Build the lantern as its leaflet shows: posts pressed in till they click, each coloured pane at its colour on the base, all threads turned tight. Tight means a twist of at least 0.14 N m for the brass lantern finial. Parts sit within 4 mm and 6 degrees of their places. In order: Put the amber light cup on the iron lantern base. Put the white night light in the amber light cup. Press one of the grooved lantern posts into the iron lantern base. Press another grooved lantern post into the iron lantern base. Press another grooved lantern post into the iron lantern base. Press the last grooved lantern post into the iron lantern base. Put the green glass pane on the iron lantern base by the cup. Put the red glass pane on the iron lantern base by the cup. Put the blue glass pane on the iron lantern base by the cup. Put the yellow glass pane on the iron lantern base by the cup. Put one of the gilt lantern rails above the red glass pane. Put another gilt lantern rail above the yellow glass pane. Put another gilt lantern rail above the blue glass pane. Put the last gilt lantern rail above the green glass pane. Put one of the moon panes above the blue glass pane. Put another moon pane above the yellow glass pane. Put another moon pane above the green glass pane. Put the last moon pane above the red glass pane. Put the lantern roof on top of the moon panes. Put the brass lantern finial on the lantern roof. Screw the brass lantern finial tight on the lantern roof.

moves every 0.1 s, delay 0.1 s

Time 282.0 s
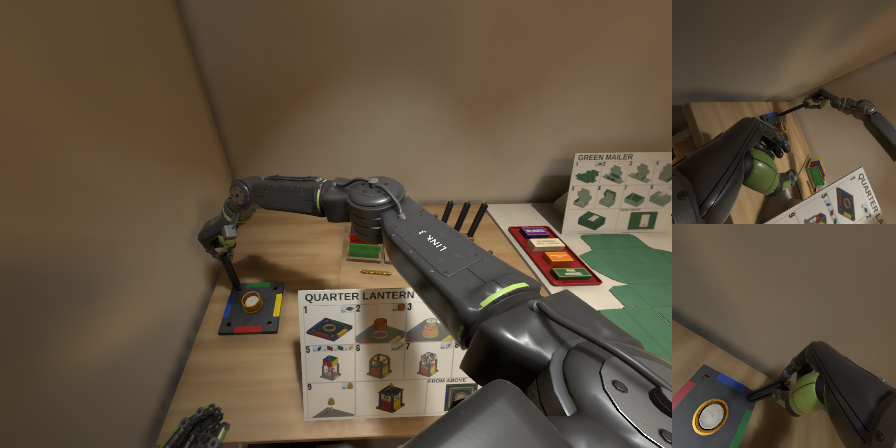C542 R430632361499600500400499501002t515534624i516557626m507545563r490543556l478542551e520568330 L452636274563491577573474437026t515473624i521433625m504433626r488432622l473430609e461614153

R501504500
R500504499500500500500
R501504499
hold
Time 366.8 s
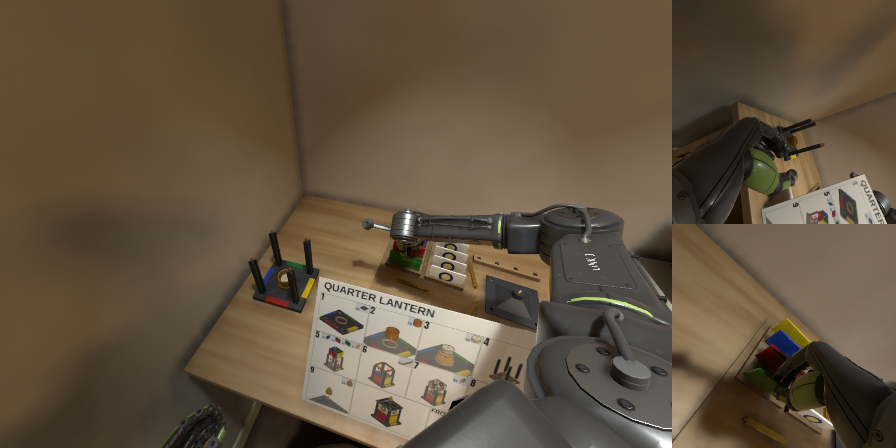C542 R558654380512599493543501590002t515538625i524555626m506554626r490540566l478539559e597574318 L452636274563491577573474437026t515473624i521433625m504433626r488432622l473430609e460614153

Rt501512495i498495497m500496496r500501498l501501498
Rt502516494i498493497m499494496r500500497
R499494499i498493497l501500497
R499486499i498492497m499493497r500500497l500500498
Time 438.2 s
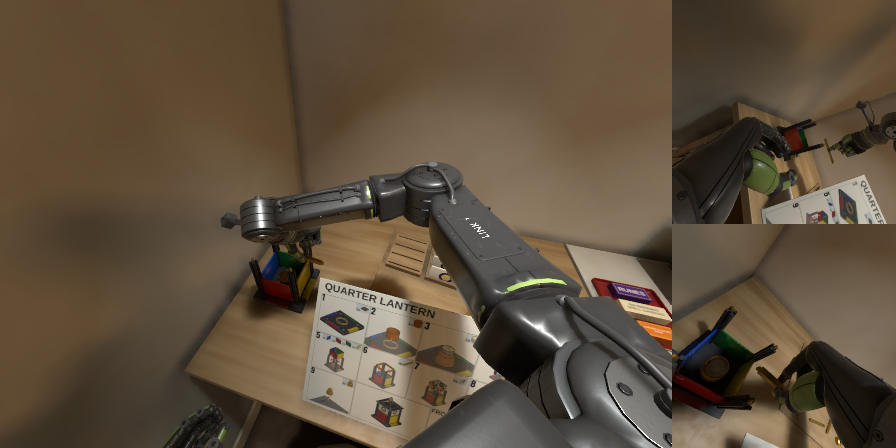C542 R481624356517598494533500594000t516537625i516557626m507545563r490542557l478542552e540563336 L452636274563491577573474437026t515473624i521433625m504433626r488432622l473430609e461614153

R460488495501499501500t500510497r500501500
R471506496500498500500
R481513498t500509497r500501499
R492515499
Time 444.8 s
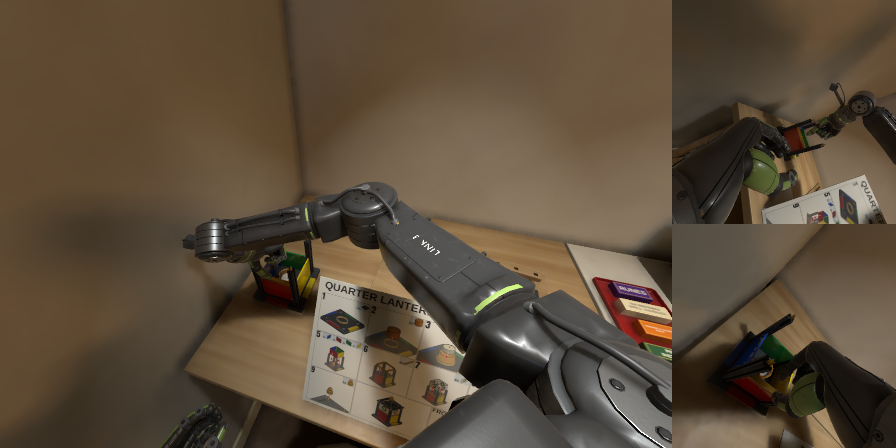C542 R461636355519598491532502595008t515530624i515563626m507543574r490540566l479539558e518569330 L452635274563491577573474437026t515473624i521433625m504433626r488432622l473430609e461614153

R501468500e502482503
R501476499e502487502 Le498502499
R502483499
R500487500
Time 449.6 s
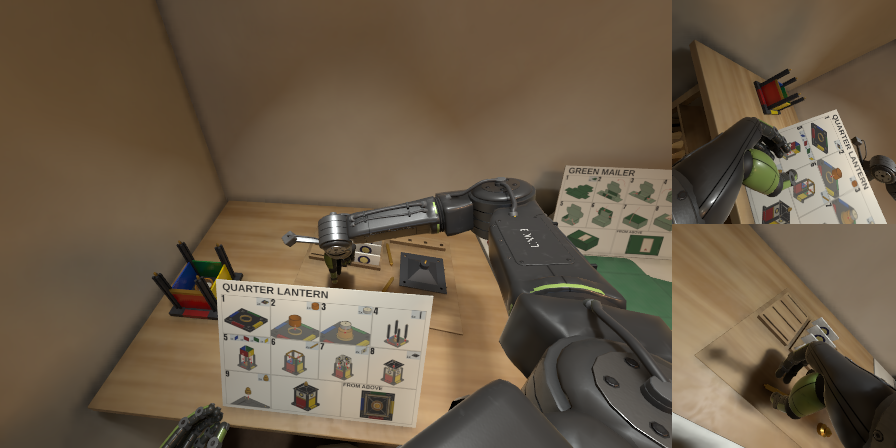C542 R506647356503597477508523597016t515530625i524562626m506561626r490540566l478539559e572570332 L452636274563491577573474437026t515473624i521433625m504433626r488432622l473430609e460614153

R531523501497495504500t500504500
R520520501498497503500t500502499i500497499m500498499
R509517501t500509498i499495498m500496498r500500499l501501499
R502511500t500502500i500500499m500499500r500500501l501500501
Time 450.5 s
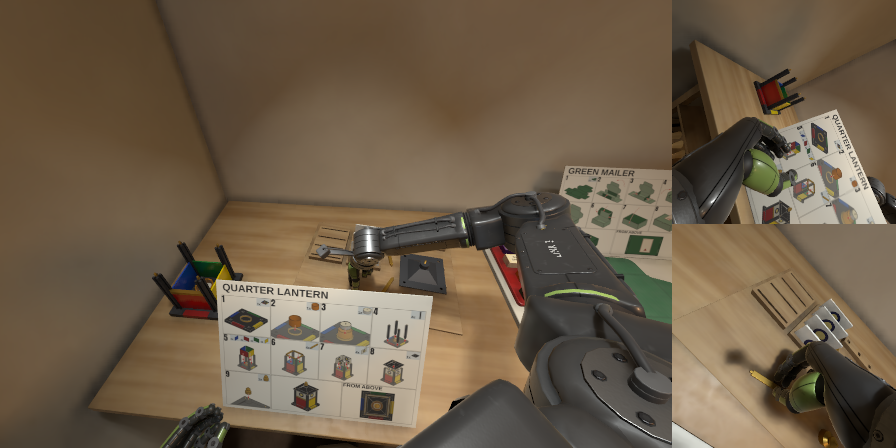C542 R517660357500596473500527596005t515537624i524557626m506557625r490540567l479539560e585573326 L452636274563491577573474437026t515473624i521433625m504433626r488432622l473430609e460614153

hold
hold
R498499500
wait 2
R500500499
R500504499
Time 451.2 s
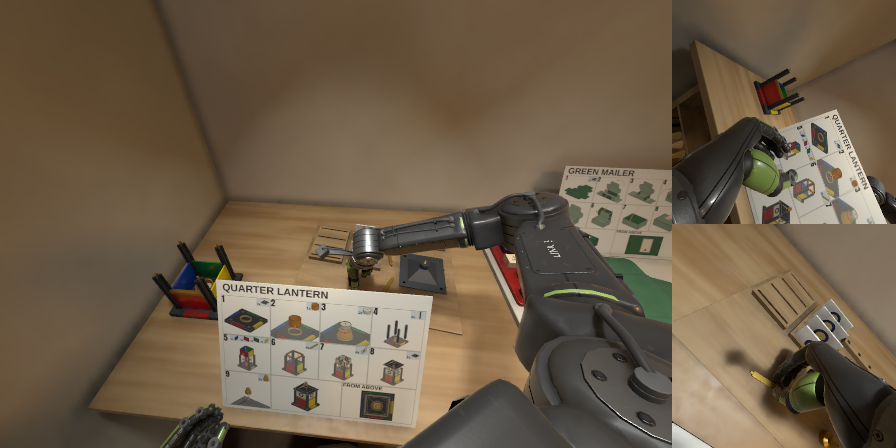C542 R517660357500596473500527596005t515537624i524557626m506557625r490540567l479539560e584573326 L452636274563491577573474437026t515473624i521433625m504433626r488432622l473430609e460614153

R500509499500501500500
R500511500
R500511500
R500510499
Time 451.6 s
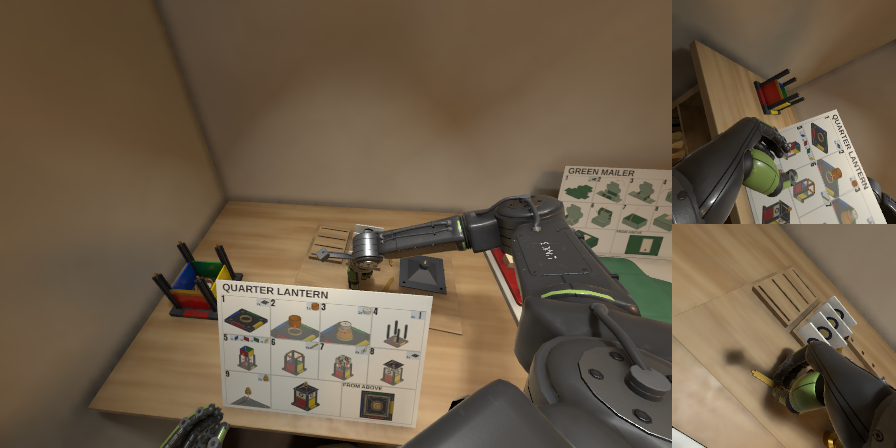C542 R517663357500596473501527596005t515537624i524557626m506557625r490540567l479539560e583575326 L452636274563491577573474437026t515473624i521433625m504433626r488432622l473430609e460614153

R500508499
R500503500500500500500
hold
hold
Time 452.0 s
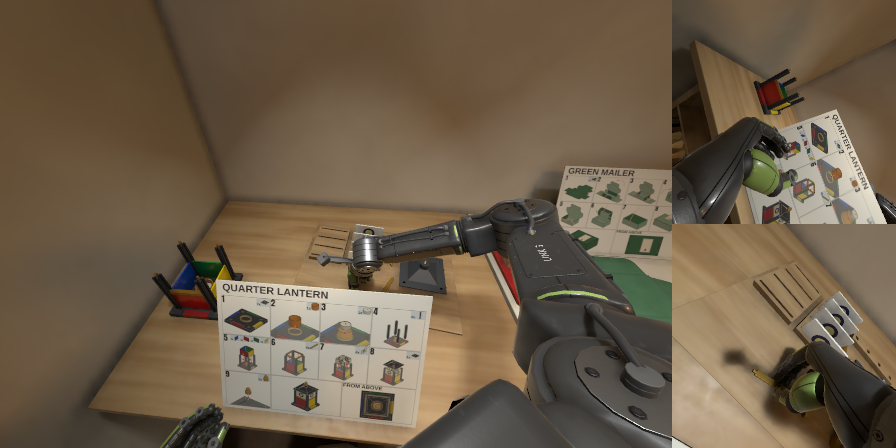C542 R517667357500596472501528596005t515537624i524557626m506557625r490540567l479539560e583577326 L452636274563491577573474437026t515473624i521433625m504433626r488432622l473430609e460614153

R499500499
R499501499
R499501499
R500502498
Ri499500500
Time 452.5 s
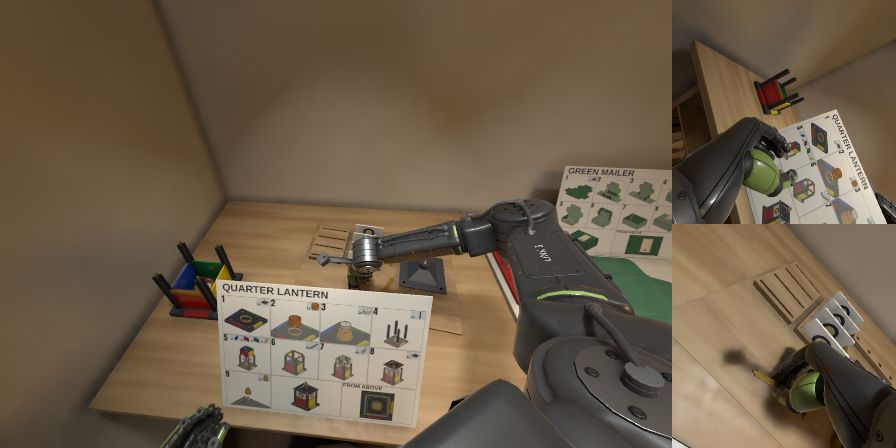C542 R517667357500596473501527596005t515537624i524557626m506557625r490540567l479539560e582577326 L452636274563491577573474437026t515473624i521433625m504433626r488432622l473430609e460614153

hold
hold
R499499500
hold
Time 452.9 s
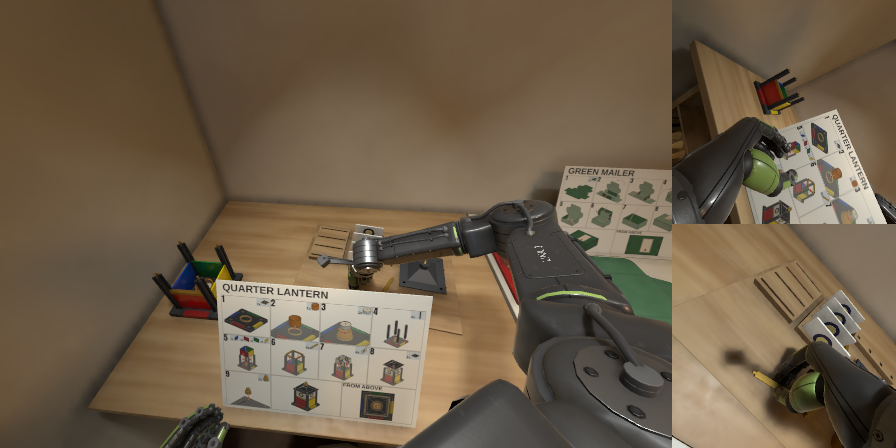C542 R518668356500596472501528596005t515537624i523557626m506557625r490540567l479539560e583577326 L452636274563491577573474437026t515473624i521433625m504433626r488432622l473430609e460614153

hold
hold
R496499502i501500500
R491500506500501500500t499500500
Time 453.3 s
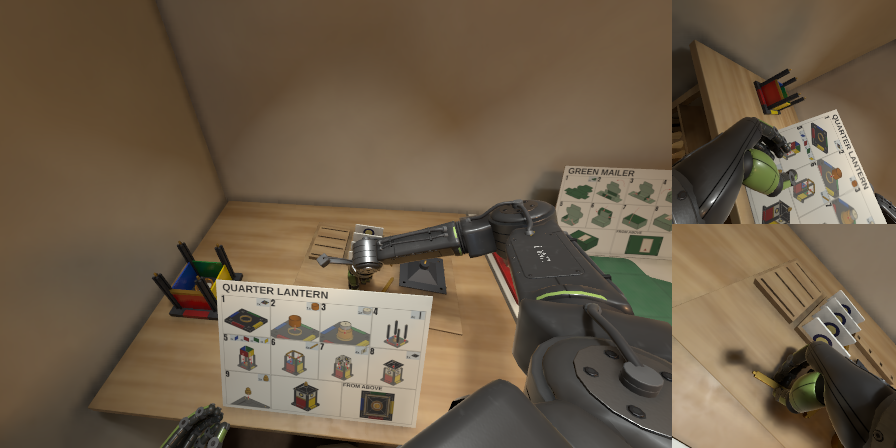C542 R517668356500596472501528596005t515537624i523557626m506557625r490540567l479539560e582577326 L452636274563491577573474437026t515473624i521433625m504433626r488432622l473430609e460614153

R486501511
R482502513500501500500
R480502515500502500500
R479503515500502500500t504504499
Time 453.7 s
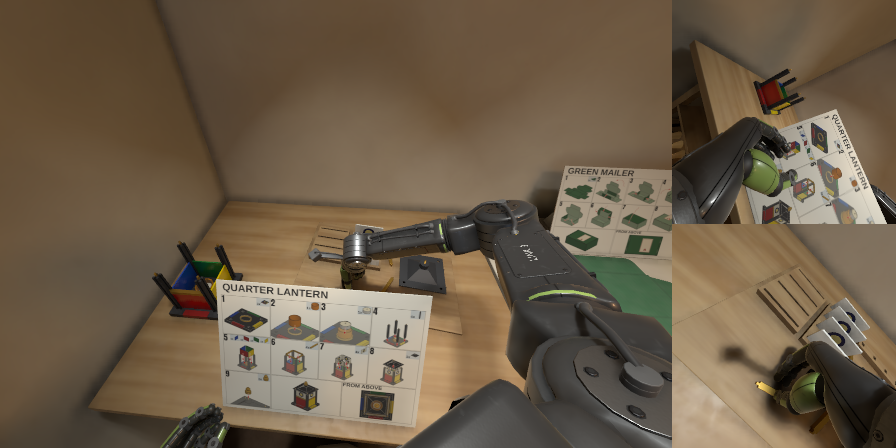C542 R511668362499596472503528596009t511533625i524557626m506557625r490540567l479539560e577579329 L452636274563491577573474437026t515473624i521433625m504433626r488432622l473430609e460614154

R479503515500502500500t505506499
R479503516t507508499
R479504516501502500500t509510498
R479504516t509511498i500501500
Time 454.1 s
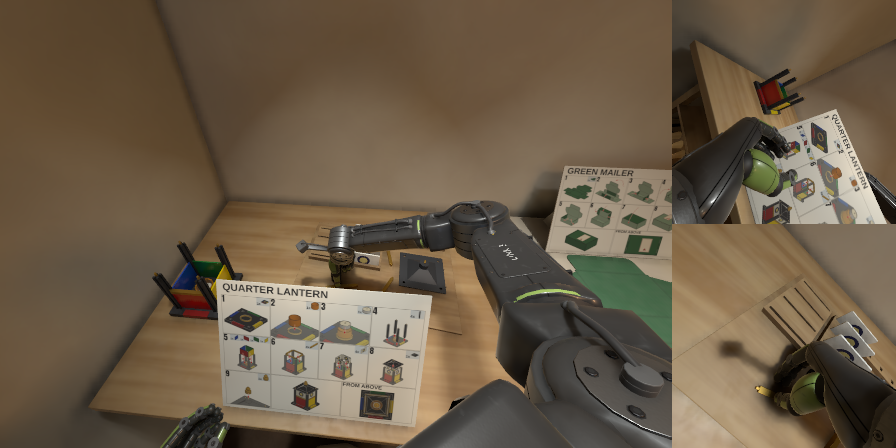C542 R504669368499596472505528596011t510531625i524556625m506557625r490540567l479539560e567581331 L452636275563491577573474437026t515473624i521433625m504433626r488432622l473430609e460614154

R481504514t511512497
R484504512501501501500t511513497
R489504508t512514497
R494505504500501500500t511514497
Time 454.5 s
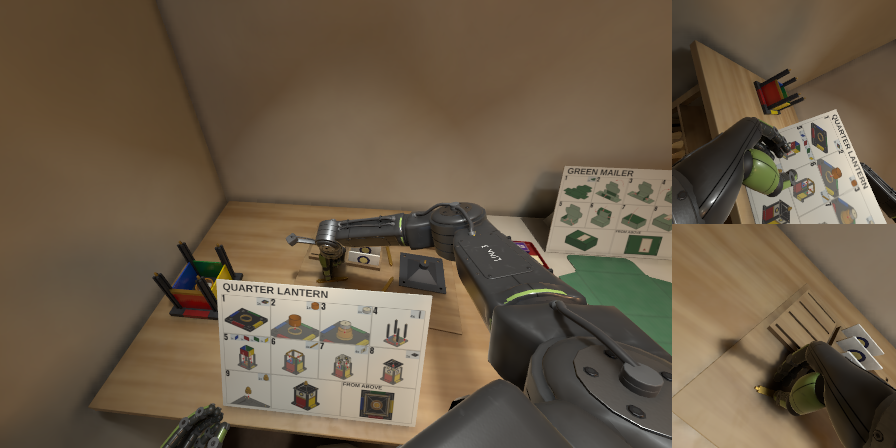C542 R496669374498596472507528596009t512533625i524556625m506557625r490540567l479539560e559582333 L452636275563491577573474437026t515473624i521433625m504433626r488432622l473430609e460614154

Rt510513497
hold
hold
R499500501500500500500t507507498
Rt507506498
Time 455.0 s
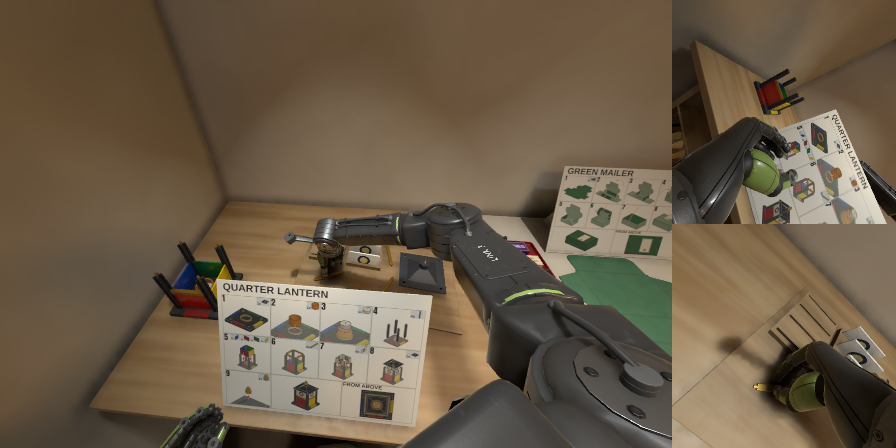C542 R495668375498596472507528596003t516539624i524557625m506557625r490540567l479539560e557583333 L452636275563491577573474437026t515473624i521433625m504433626r488432622l473430609e460614154

hold
Rt502502499
Rt501501500m500498500
R500499500t499500500
Rt499499500
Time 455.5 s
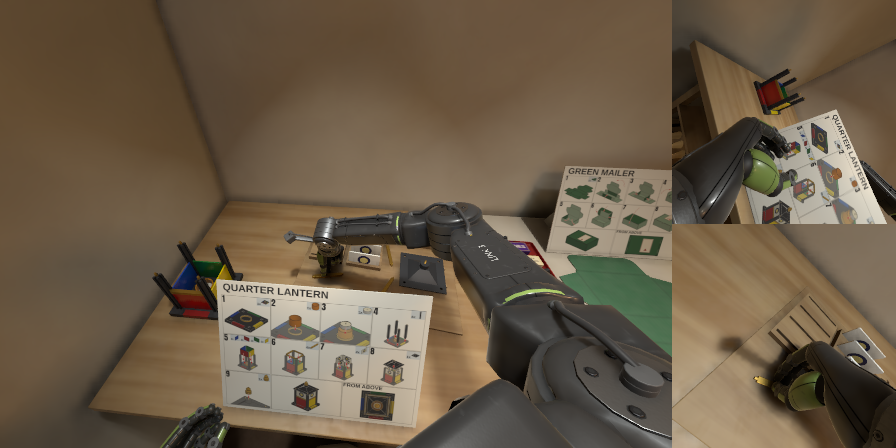C542 R495668375498596472507528596001t520542623i524557625m506558626r490540567l479539560e557582332 L452636274563491577573474437026t515473624i521433625m504433626r488432622l473430609e461614153

Rt498498500
Rt497498501m500499499
Rt497498501
Rt496490501i500506500m500506499
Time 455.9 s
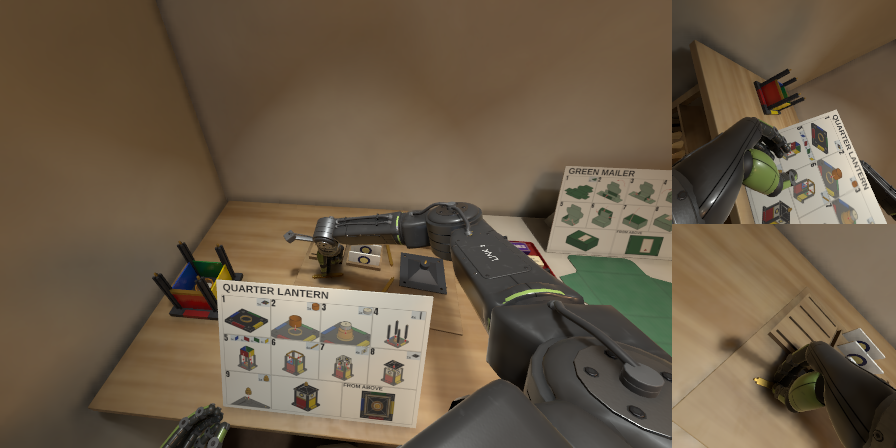C542 R495668375498596472507528596002t518540624i524557625m506556625r490540567l479539560e557582332 L452636274563491577573474437026t515473624i521433625m504433626r488432622l473430609e461614153

Rt497489501m500507500
Rt497489500
R500499499t499495500
Rt499500500
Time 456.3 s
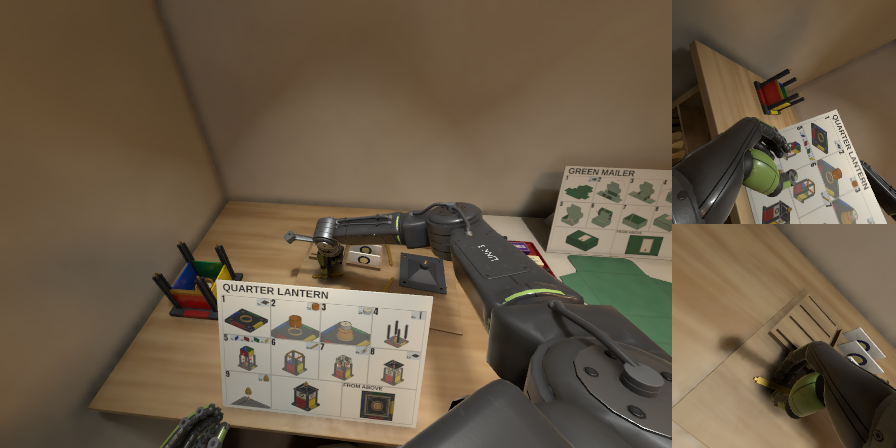C542 R495668375498596472507529596019t515529624i524562625m506563625r490540567l479539560e557582332 L452636274563491577573474437026t515473624i521433625m504433626r488432622l473430609e461614153

Rt500502500i500501500
R500497499
R500493498
R501489498501500500500
R501486499
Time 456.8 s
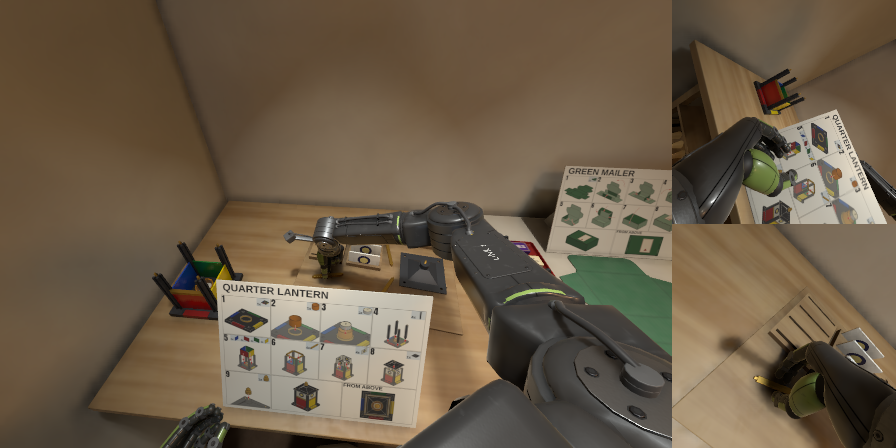C542 R496667375498596472507528596018t515530624i524563625m506563625r490540567l479539560e558582332 L452636274563491577573474437026t515473624i521433625m504433626r488432622l473430609e461614153

R500486499
R499491499
hold
hold
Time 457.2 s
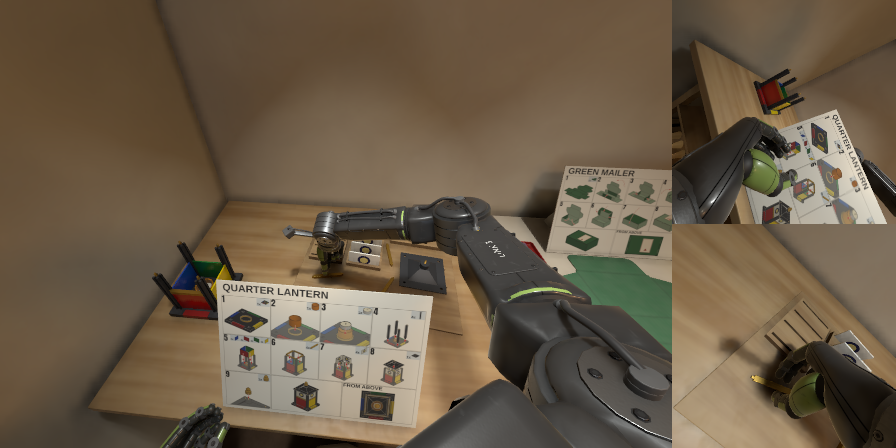C542 R496662374498596473507528596018t515530624i524563625m506563625r490540567l479539560e560580333 L452636274563491577573474437026t515473624i521433625m504433626r488432622l473430609e461614153

hold
hold
R500494499
R500490499
R500492499
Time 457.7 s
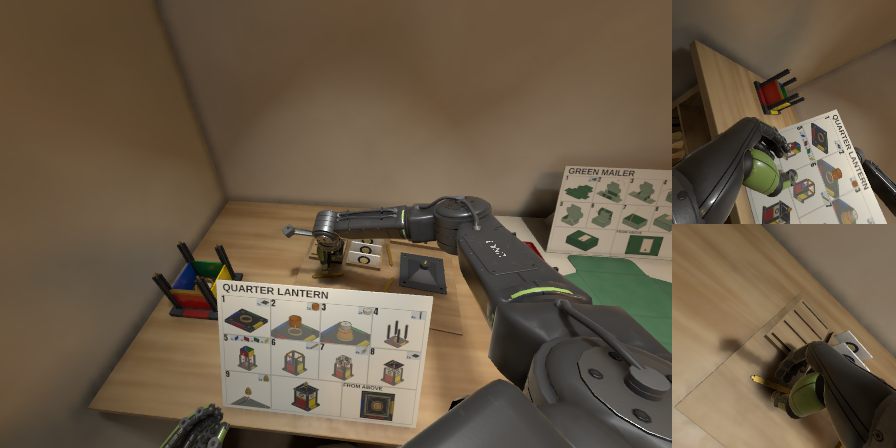C542 R496661374498596472507528596018t515530624i524563625m506563625r490540567l479539560e560579333 L452636274563491577573474437026t515473624i521433625m504433626r488432622l473430609e461614153

hold
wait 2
Rt500496501i499506502m500497498
Rt500483502i498520503m499486486
Rt501469501i497531501m499482469
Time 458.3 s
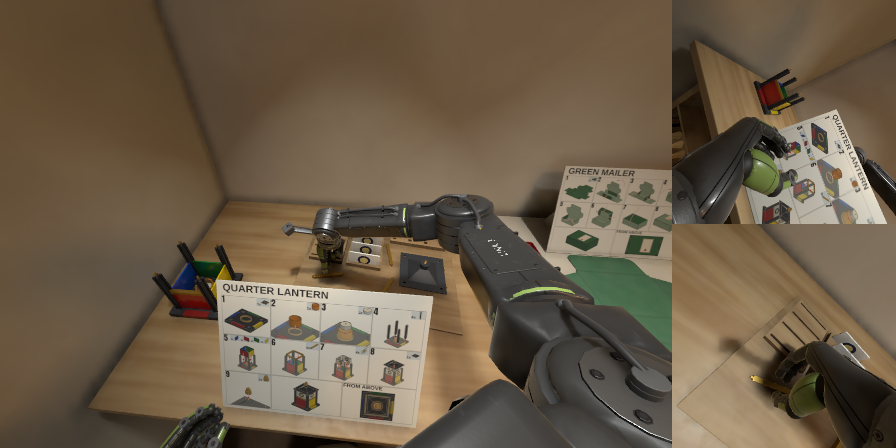C542 R496660374498596472507528596021t514528625i523567626m506561624r490540567l479539560e560579333 L452636274563491577573474437026t515473624i521433625m504433626r488432622l473430609e461614153

Rt501465499i494533498m499485458
Rt501472497i495524496m501494465
Rt500485497i495513497m501500482
Rm501500493
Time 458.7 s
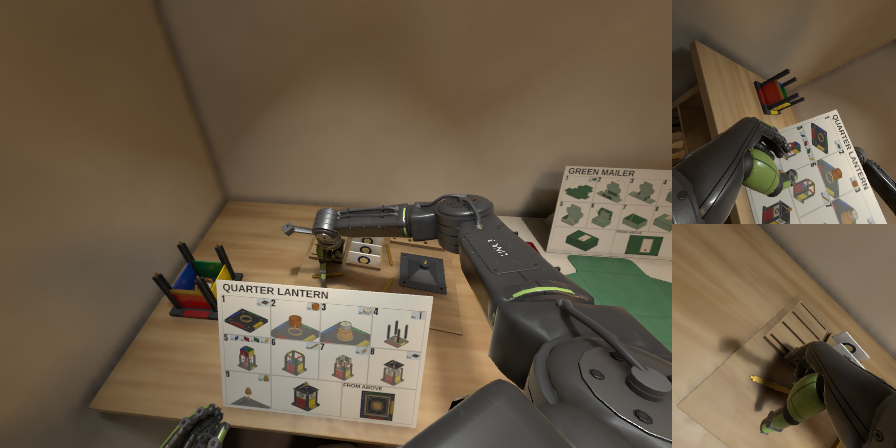C542 R496660374498596472507528596068t515491624i518603625m506543579r490540567l479539560e560579333 L452636274563491577573474437026t515473624i521433625m504433626r488432622l473430609e461614153

Rm500500497
R501499499t500506501i499495501
R504498498501498501500t500511501i499488501m500500499
R508497497501495501500t500514501i500488501
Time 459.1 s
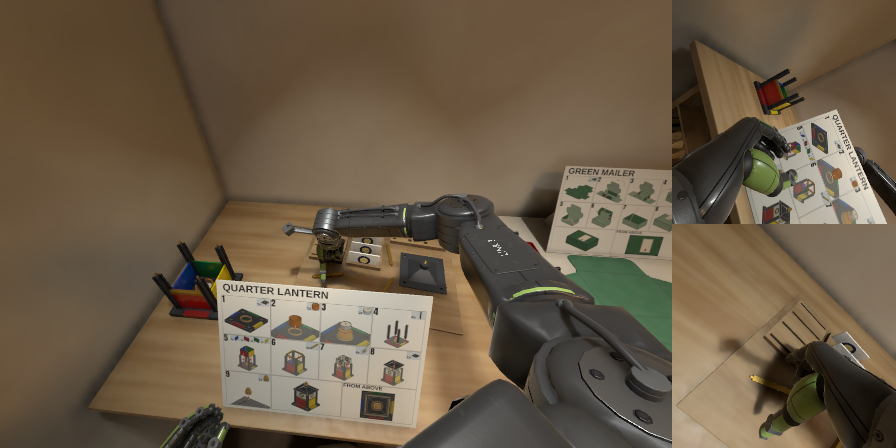C542 R496660374498596472507528596066t515491624i515600626m506544574r490540567l479539560e561579333 L452636274563491577573474437026t515473624i521433625m504433626r488432622l473430609e461614153

R513497494502492502500t500513500i500492499
R518496493503489503500t500512500i500492499
R522496492503487503500t500512500i500490500
R524495491503485503500t500513500i500488500
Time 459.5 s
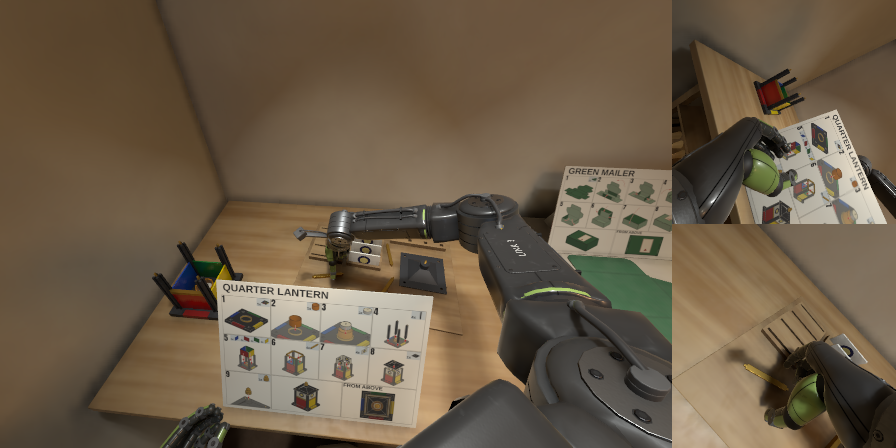C542 R502659372498597476492524597043t515508624i515587625m506544574r490540567l479539560e569577331 L452636274563491577573474437026t515473624i521433625m504433626r488432622l473430609e461614153

R525495490503484503500t500511500i500488500
R526495490504484504500t500509500i500488500e535489487
R527495489504483504500t500508500i500488500
R526495489504483504500t500509500i500489500
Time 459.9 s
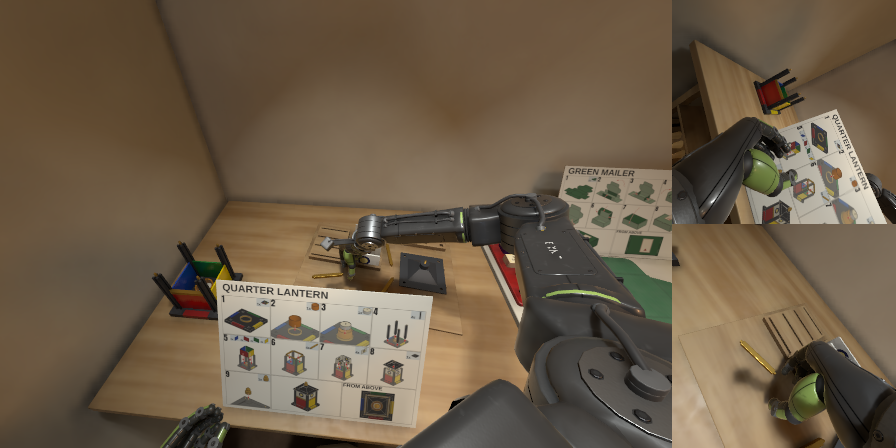C542 R514657368499598481468518593023t515520625i515572626m506544574r490540567l479539560e584574326 L452636274563491577573474437026t515473624i521433625m504433626r488432622l473430609e460614153

R525495490504484504500t500509500i500494500
R526495490503484504500t500504500i500496500
R526495490503484504500
R526495490503484503500t500503499i500494499m500500499r500500499l500500499
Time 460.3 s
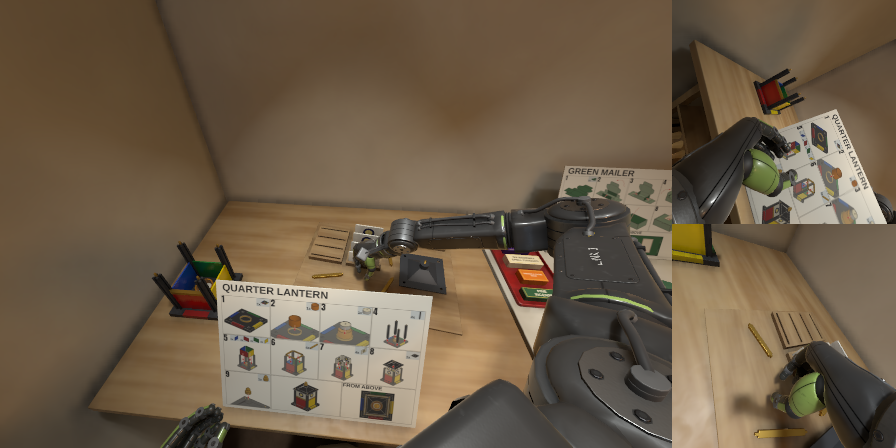C542 R525655364497599486445510583010t515529625i515564626m506544574r490540567l479539560e598570318 L452636274563491577573474437026t515473624i521433625m504433626r488432622l473430609e460614153

R525495490503484503500t500502500i500499500m500500501l501500500
R524496491504484504500i500501500m500500501
R520500493503486503500m500500501
R516505494502489502500
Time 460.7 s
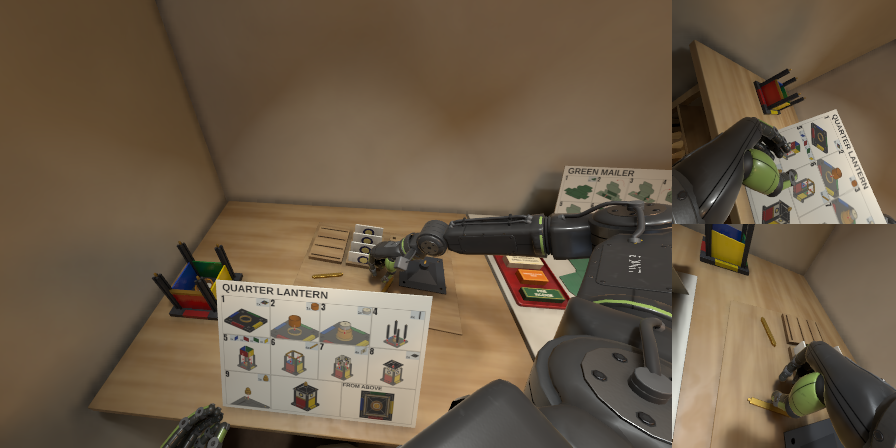C542 R535654360494599490428503570007t515530624i516562625m506544575r490540566l479539559e607566310 L452636274563491577573474437026t515473624i521433625m504433626r488432622l473430609e460614153

R510509496502493501500
R505510498
R501507499500499500500
hold
